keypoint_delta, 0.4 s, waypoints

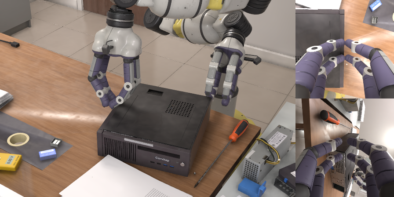R 256 833 1297, -30 37 -88, -12 -93 -35, 14, tips 29 -20 235, 29 20 234, -29 20 234, -29 -20 234. L -94 805 1222, -9 96 -26, -95 0 32, 0, tips 29 12 235, 29 -11 235, -29 -10 234, -29 13 235. Camera 930, 1 55 84, 100 -2 0

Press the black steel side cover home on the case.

R499500499500495498501504501t500500500i500500500m500501500r500501500 L502501499497501500505501497t500484492i500526487m500521489r500474487
